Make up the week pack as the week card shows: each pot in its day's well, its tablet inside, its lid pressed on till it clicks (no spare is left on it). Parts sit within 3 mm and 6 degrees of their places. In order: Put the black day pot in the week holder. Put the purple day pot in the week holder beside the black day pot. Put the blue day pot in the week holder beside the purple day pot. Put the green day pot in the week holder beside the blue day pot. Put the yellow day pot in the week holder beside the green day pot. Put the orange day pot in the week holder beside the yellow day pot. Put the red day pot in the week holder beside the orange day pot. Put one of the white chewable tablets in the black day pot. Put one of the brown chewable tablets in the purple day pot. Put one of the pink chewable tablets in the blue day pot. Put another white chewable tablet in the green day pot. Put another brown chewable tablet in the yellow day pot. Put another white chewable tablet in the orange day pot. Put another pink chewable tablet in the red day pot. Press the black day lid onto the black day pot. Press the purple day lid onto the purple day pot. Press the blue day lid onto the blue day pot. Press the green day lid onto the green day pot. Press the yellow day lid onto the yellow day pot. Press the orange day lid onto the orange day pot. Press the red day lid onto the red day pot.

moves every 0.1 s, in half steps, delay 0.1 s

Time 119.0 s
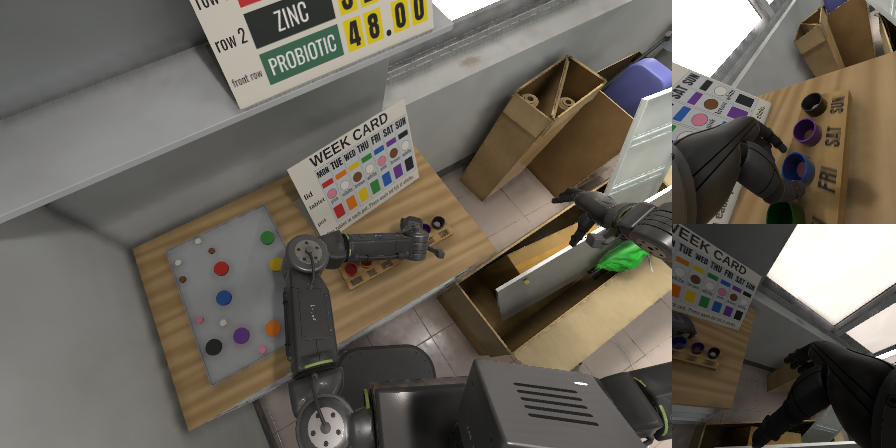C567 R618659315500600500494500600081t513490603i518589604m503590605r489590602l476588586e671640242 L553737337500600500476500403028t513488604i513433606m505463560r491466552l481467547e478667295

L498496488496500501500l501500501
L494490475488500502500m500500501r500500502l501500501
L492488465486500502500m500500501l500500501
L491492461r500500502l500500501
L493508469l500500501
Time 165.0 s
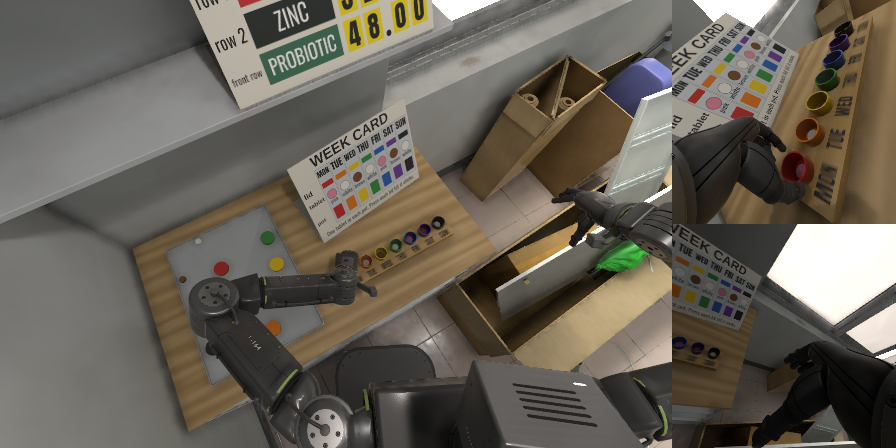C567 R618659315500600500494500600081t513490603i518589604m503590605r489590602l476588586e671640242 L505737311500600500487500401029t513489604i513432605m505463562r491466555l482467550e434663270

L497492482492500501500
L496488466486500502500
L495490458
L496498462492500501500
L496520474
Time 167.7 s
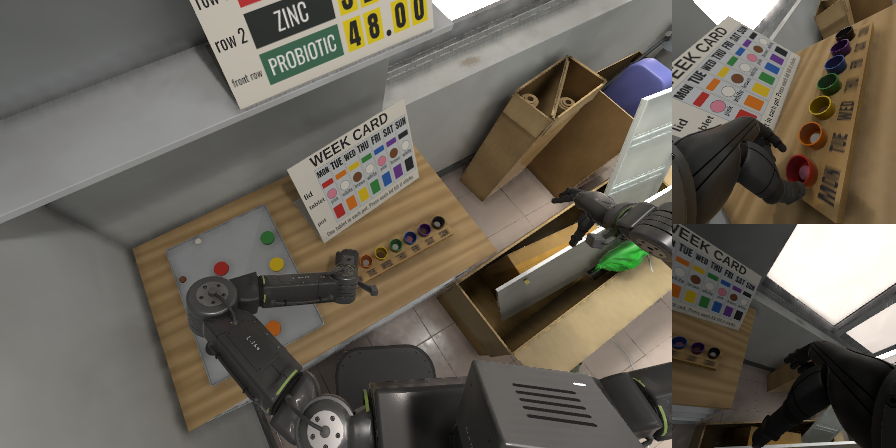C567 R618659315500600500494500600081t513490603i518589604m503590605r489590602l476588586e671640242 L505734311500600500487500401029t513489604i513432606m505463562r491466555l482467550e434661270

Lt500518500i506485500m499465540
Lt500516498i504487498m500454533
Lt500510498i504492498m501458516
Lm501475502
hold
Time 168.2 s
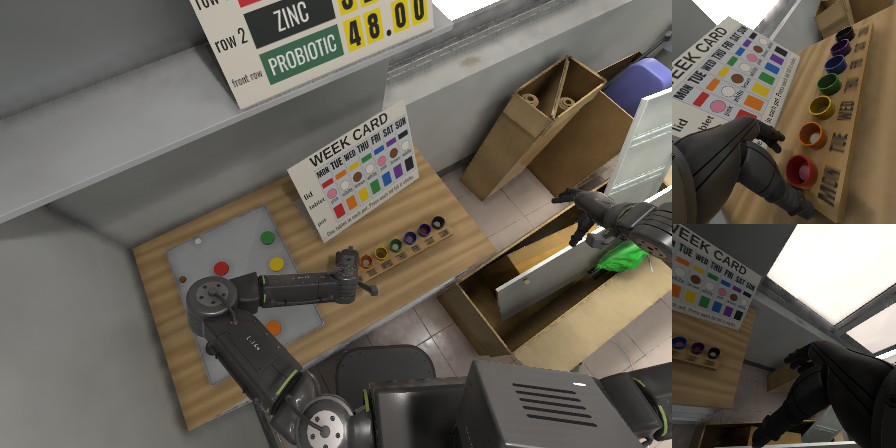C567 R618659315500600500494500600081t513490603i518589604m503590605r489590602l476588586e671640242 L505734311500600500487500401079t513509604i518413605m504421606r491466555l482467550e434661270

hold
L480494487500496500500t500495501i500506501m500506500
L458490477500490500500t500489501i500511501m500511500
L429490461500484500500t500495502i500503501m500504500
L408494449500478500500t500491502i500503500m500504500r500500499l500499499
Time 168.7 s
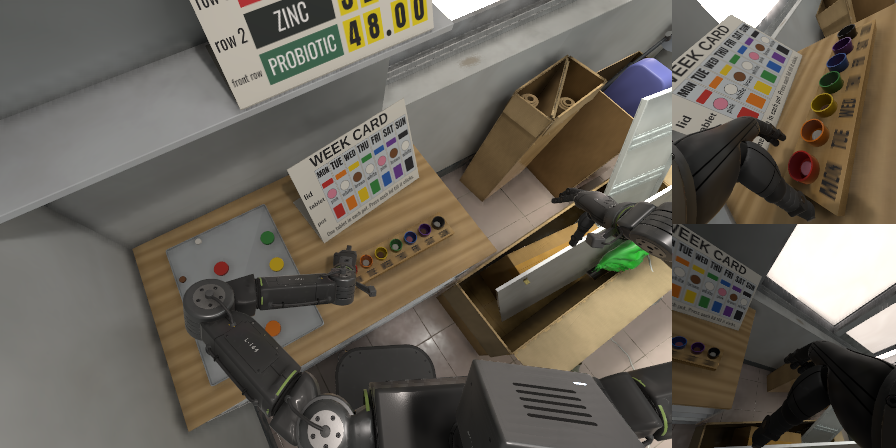C567 R618659315500600500494500600081t513490603i518589604m503590605r489590602l476588586e671640242 L503733310500600500489500401076t513506604i520418606m505417605r491466555l482467550e432661268

L390498437500474500500t500497500i500502499m500503500r500500501l500500501
L381500431500472500500i500502499r500500501
L374500428500470500500i500502499r500500501l500500501
L372500426500470500500i500501500m500502500
L372498426500468500500t500494501i500505501m500504500r500500498l501500498
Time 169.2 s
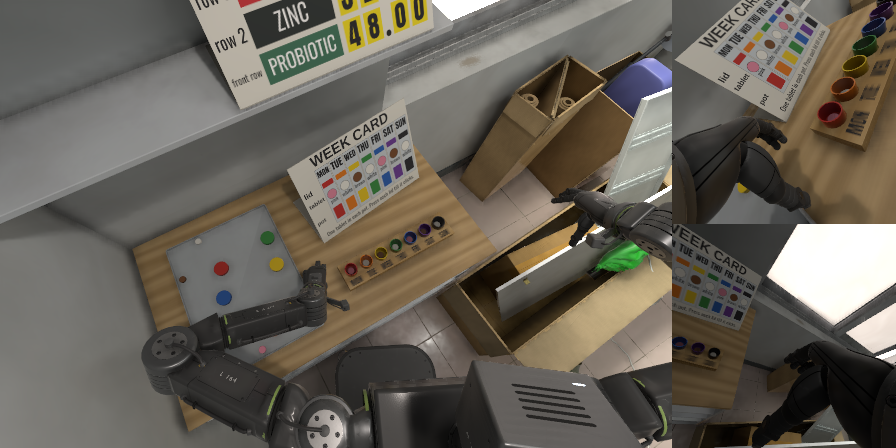C567 R618659315500600500494500600081t513490603i518589604m503590605r489590602l476588586e671640242 L481733298500600500507500400065t513499605i520421605m505422605r491466556l482467551e419660243

L372498426500468500500t500499500i500501500m501500500r500500499l501500500
L372500428500470502500m500499500e507488328
L372500428498470502500t500503499m500498500
L372500428498470500500i500499500
L372500426500468500500
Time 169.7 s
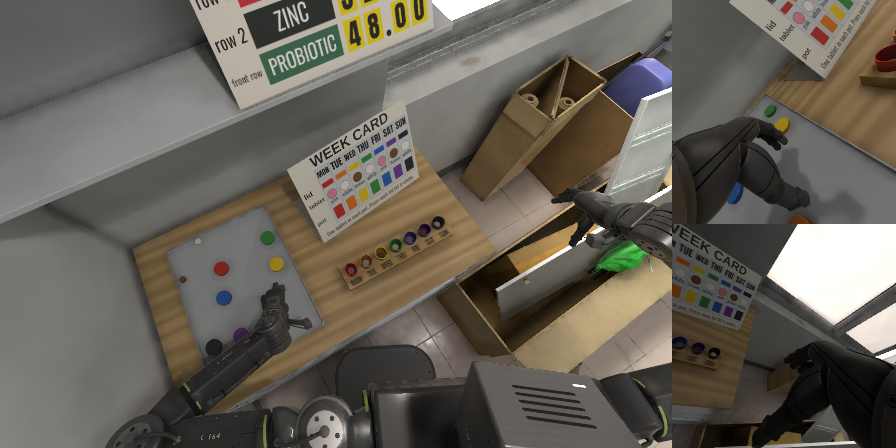C567 R618659315500600500494500600081t513490603i518589604m503590605r489590602l476588586e671640242 L454733283500600500528500404063t513498605i520423605m505423605r491466555l482467550e416658206

L372500426500468502500
L372500426500470502500
L372498426500470502500e542470424
L372502428500470502500e538476435
L379518433500470502500e527488455
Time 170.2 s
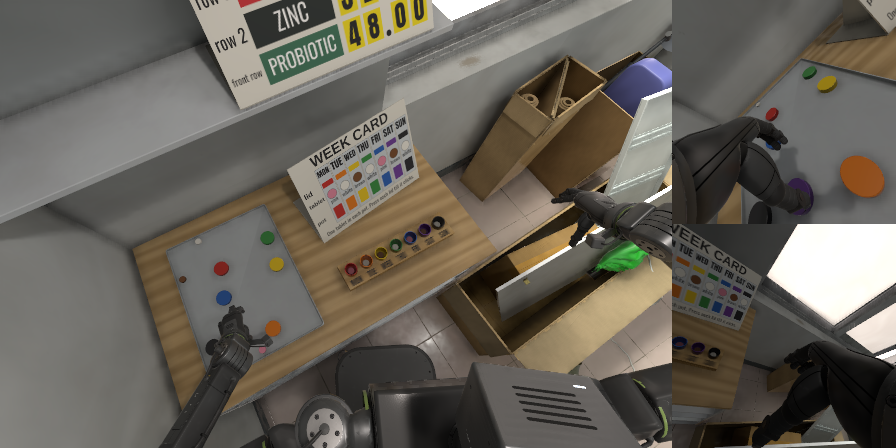C567 R618659315500600500494500600081t513490603i518589604m503590605r489590602l476588586e671639242 L427733268500600500549500413064t513499604i520423605m505423605r491466555l482467550e425652183

L390538439500474500500e514504477
L412554450500478500500
L435558462500484500500
L462542478
L484522489498496502500
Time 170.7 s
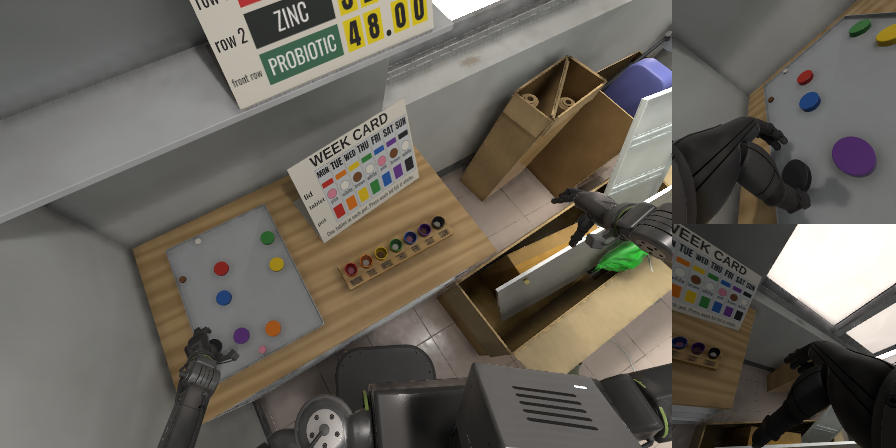C567 R618659315500600500494500600081t513490603i518589604m503590605r489590602l476588586e671639242 L405741256501600500563500423064t513499604i520423605m505422605r491466555l482467550e428653177

hold
hold
hold
hold
hold
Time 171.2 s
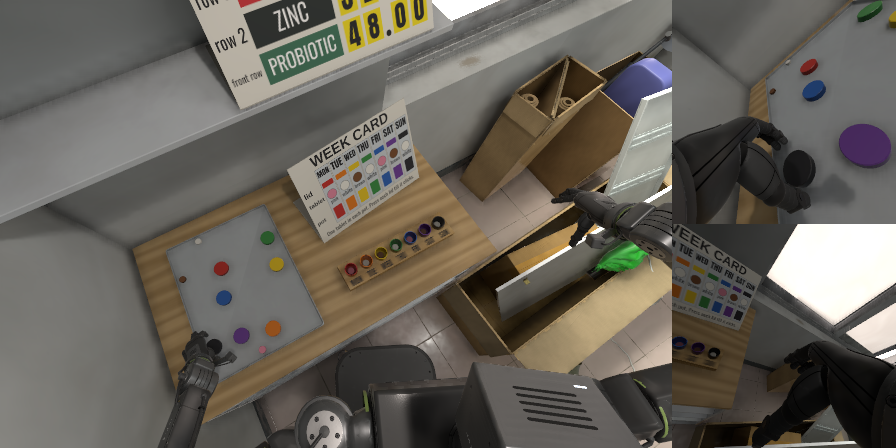C567 R618659315500600500494500600081t513490603i518589604m503590605r489590602l476588586e671639242 L403743255500600500565500424064t513499604i520423605m505422605r491466555l482467550e428654178

hold
L500498502
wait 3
L502516500t500496500i500503500m500503500
L502528500t500490500i500508500m500508500
L502530500t500487500i500512500m500512500
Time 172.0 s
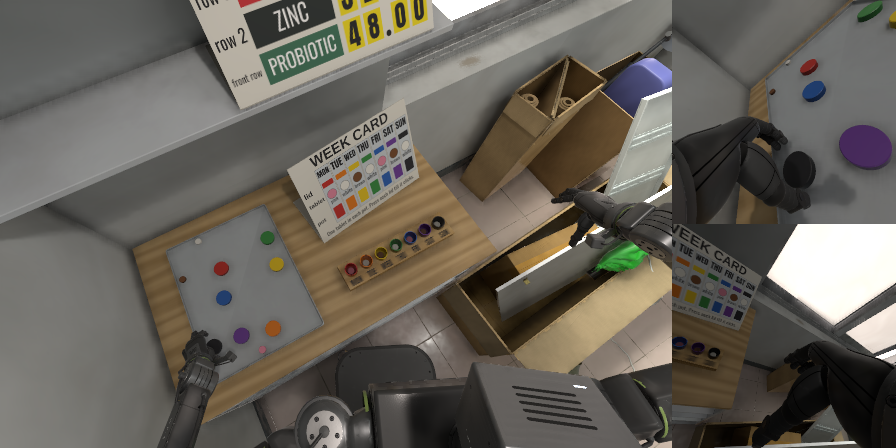C567 R618659315500600500494500600081t513490603i518589604m503590605r489590602l476588586e671639242 L403744255500600500565500424063t513499604i520423605m505423605r491466555l482467550e428655178

L502520500t500487500i500512500m500512500
Lt500489500i500512500m500512500
Lt500499500i500500499m500501500
Lt500493499i500501500m500502499r500500499l500500499
Lt501486498i499503499m500504498r500500497l500500498
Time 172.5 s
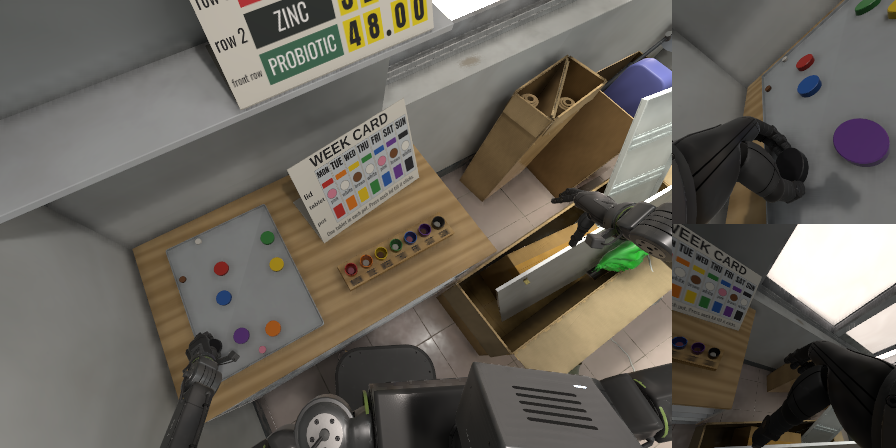C567 R618659315500600500494500600081t513490603i518589604m503590605r489590602l476588586e671639242 L404748255500600500565500424042t513489605i520435605m505434606r491466555l482467550e427658179

Lt501485498i499505500m500506498
Lt501484497i499508499m500509498l501500498
L500496498r500500498l501500498
L502486502r500500498
L516464513500502500500r500500498l500500498
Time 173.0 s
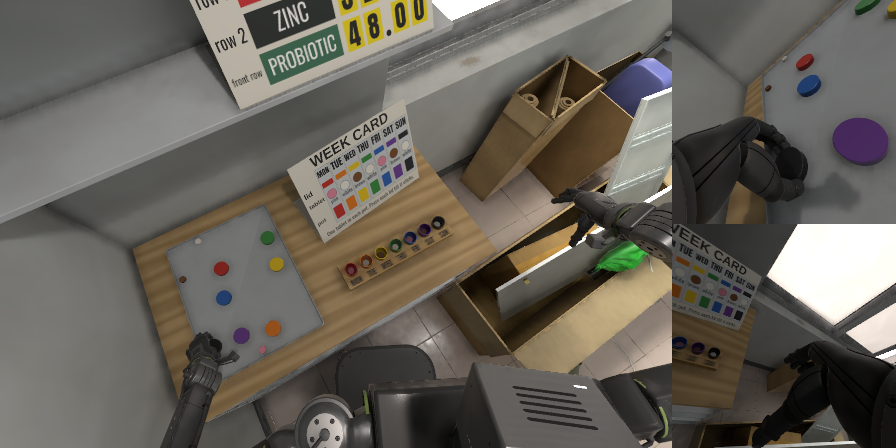C567 R618659315500600500494500600081t513490603i518589604m503590605r489590602l476588586e671639242 L404748255500600500565500424040t513486604i520435605m505434605r492466552l483467547e427658179

L533442529500504500500
L557432549500508500500r500500498l500500498
L578434566500510500500
L595454579502514500500
L604476586502514500500r500499498l500499499
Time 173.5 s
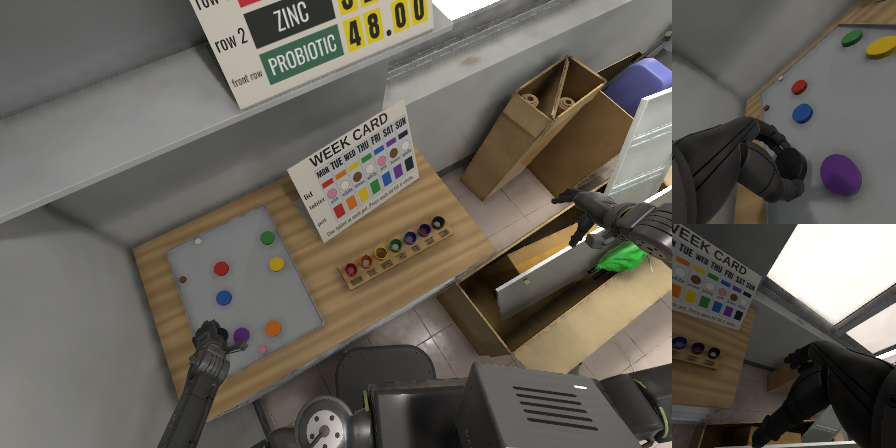C567 R618659315500600500494500600081t513490603i518589604m503590605r489590602l476588586e671639242 L413736264500600500561500421039t513486604i520435605m505434605r492467549l482467545e426654180

L608492589500516500500
L613498590500516500500
L614498588500516498500
L616498586502514498500
L618498584502514500500r500499499l500499499
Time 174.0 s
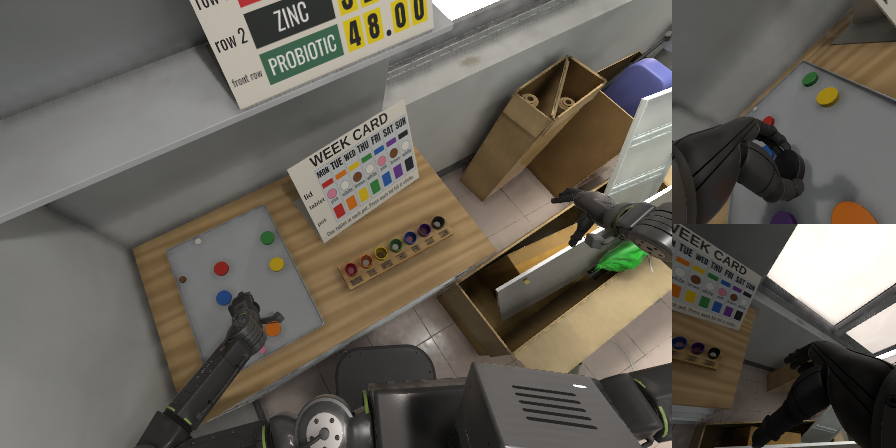C567 R618659315500600500494500600081t513490603i518589604m503590605r489590602l476588586e671639242 L436735283500600500552500415038t513486604i520437605m505434605r492466548l482466544e418657199

L621498581502514500500
L623498579500516500500
L623498577500516500500
L622498575500516500500
L624498572500516498500
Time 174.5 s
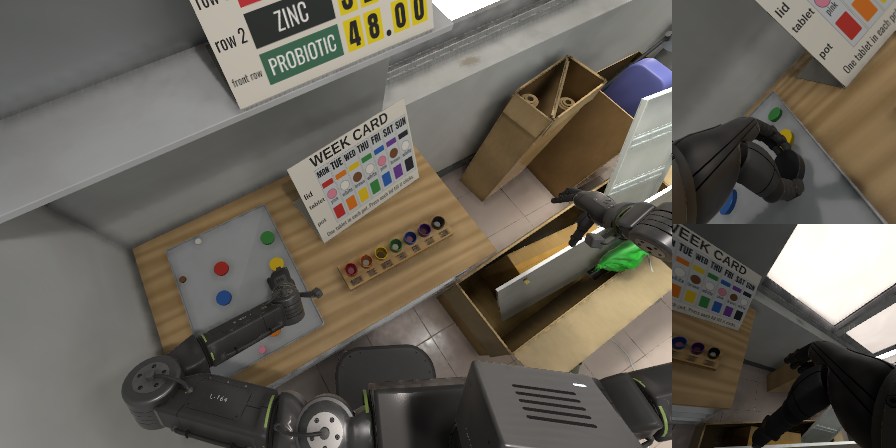C567 R618659315500600500494500600081t513490603i518589604m503590605r489590602l476588586e671639242 L461735300499600500543500410038t513486604i520437605m505434605r492465547l482465543e416659233

L626498572500514498500e562504652
L627498570502514498500e575504643
L627498568502516500500e586502634
L629498565502516500500e589504619
L630498563502516500500e595506608
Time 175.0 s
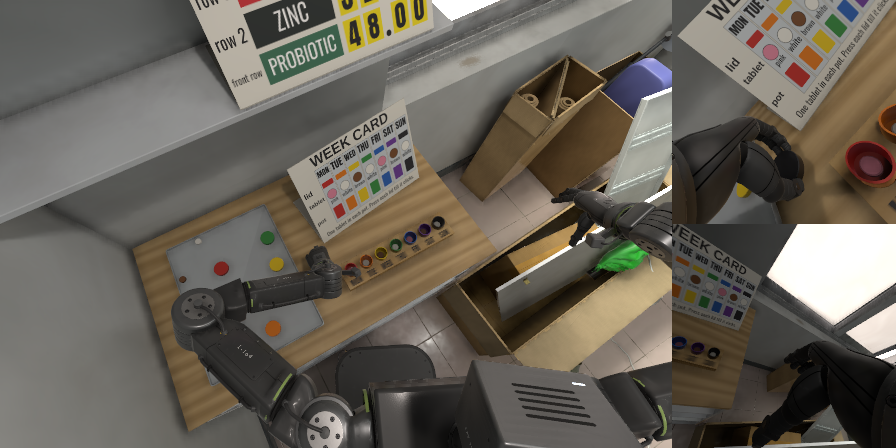C567 R618659315500600500494500600081t513490603i518589604m503590605r489590602l476588586e671640242 L487735316500600500533500406036t513485604i520438605m505434605r492465547l482465543e429660264

L630498561502514500500t499487498i500503500m500512498r499499500e604500600
L632498559500514498500e615486594
L631496557500514498500e622478585
L631496555502516500500e622488571
L631498553502516500500t500486497e619502557
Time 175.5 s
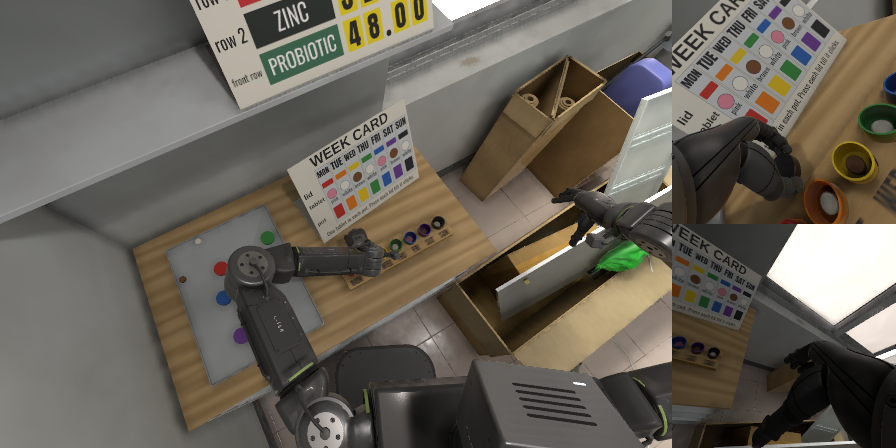C567 R618659315500600500494500600081t513490603i518589604m503590605r489590602l476588586e671640242 L515735329500600499523499403033t513483604i520441605m505435606r491464547l482465543e451659286

L633498553502516500500e617512545
L634498550502516498500e620518537
L634498548502516498500e620516528
L633498544502514498500
L635496544502514498500
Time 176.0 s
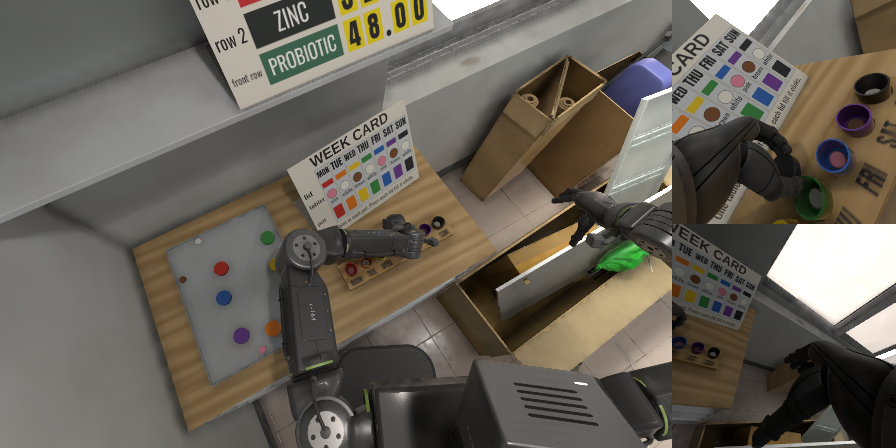C567 R618659315500600500494500600081t513490603i518589604m503590605r489590602l476588586e671640242 L543735340500600499512499401033t513483604i520441605m505435606r491464547l482465543e477660296

L635496542502514500500m500512496e621546498
L628496537502514500500e613560487
L613498532502514500500e606570478
L589500523502510498500e585562473
L562502518502508498500e567546476
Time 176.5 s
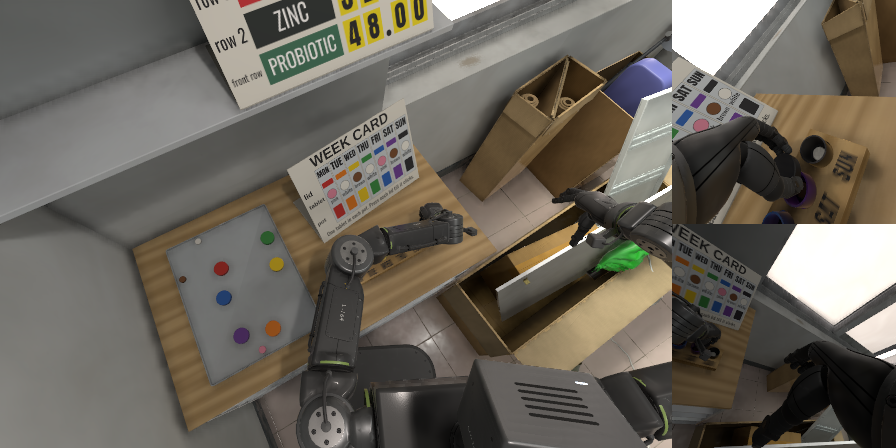C567 R618659315500600500494500600081t513490603i518589604m503590605r489590602l476588586e671640242 L571734348499600499502499400033t513483604i520441605m506435605r491464547l482465543e502669295

L534502510e542528483
hold
hold
Lt499491499i500499500m499510498
L496498499502500500500
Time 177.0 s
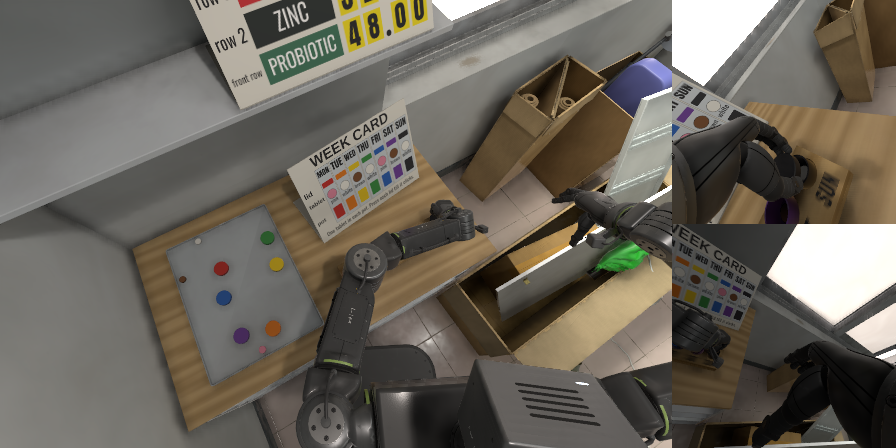C567 R618659315500600500494500600081t513490603i518589604m503590605r489590602l476588586e671639242 L577734350500600499500499400033t513483604i520441605m506435605r491464547l482465543e510675292

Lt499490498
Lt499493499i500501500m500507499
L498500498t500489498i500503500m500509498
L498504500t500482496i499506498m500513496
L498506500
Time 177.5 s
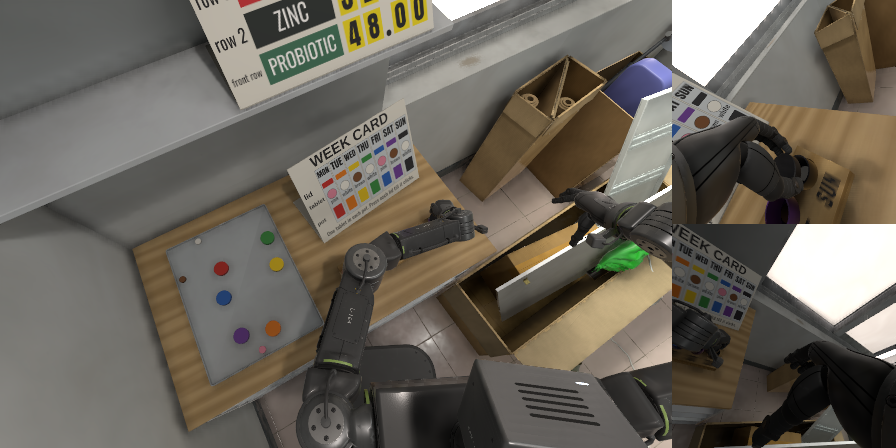C567 R618659315500600500494500600081t513490603i518589604m503590605r489590602l476588586e671639242 L577735350500600500500500400033t513484605i520441605m505435606r491464547l482465543e510675292

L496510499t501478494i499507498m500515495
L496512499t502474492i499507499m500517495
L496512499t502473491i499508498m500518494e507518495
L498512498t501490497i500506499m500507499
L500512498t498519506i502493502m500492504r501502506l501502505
